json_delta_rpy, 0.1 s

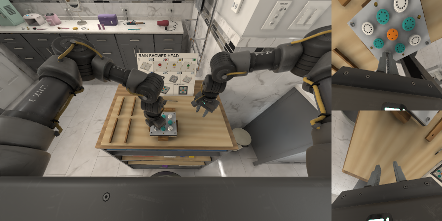R 475 -200 135, 0 0 -100, 71 70 0, 35. L 402 54 98, 1 0 -100, -71 -70 -1, 5. Base. Head 0 54. Camera 119 0 649, 58 0 -81, 0 -100 0

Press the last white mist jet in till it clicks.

{"left": {"position": {"x": 0.1, "y": 2.2, "z": 6.5}, "grip": 0.07}}
